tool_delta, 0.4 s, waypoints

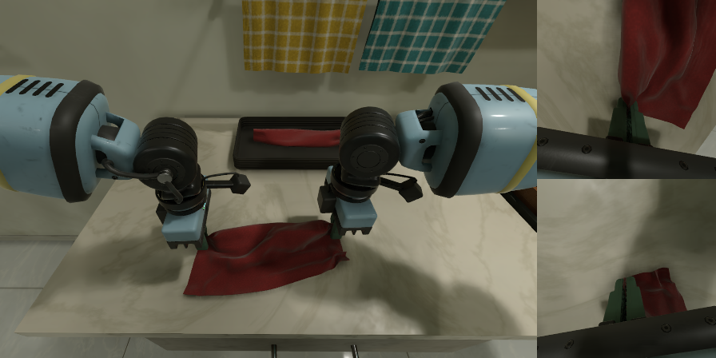R 130 385 245, 1 100 0, 4 0 -100, 3. L -125 389 224, 0 100 -1, 5 -1 -100, 3. Base. Head 0 45. Camera 1203, 0 71 71, 100 0 0

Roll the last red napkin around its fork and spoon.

R500500494500500500501 L499499495500500501497 B500500500
